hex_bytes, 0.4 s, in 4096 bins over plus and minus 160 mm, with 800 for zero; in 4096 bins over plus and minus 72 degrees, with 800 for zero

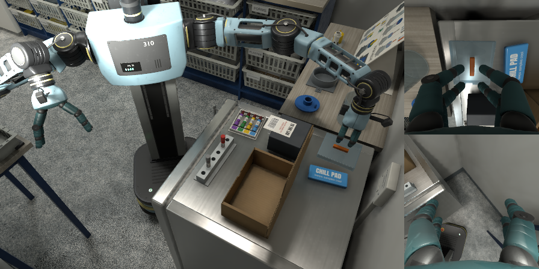R -410 609 531, 23 82 -53, -92 0 -40, 112, tips 19 -66 131, 19 66 131, -19 66 131, -19 -66 131. L 434 771 619, 0 100 0, -52 0 -86, 24, tips 19 20 131, 19 -20 131, -19 -20 131, -19 20 131. Base. Camera 855, -4 76 64, 100 5 0

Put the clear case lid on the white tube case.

8008008008008008000008008008008008008008008008008008008007F6815800800800800C8B800800800800800800800800800800800800800800800
